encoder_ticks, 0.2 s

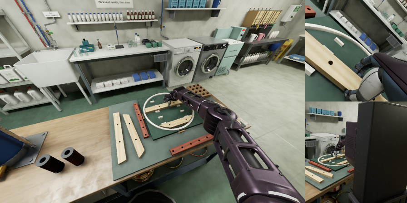R joints 76 12 -93 41 83 -39 6, 685 -44 50, 0 1 -100, 90 44 0, 35, tips 12 15 104, 19 63 105, 5 63 105, -8 36 47, -18 35 43. Torso joints 636. Base. Head 6 43. Camera 135 7 583, 73 7 -68, 10 -99 0
2918,2187,987,2516,2988,1604,2111,35,12,15,104,19,63,105,5,63,105,-8,36,47,-18,35,43,636,0,0,2048,2114,2535

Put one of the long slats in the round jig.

2915,2185,989,2510,2989,1607,2106,21,14,31,101,19,55,104,6,55,103,-8,36,47,-18,35,43,637,0,0,2048,2114,2535
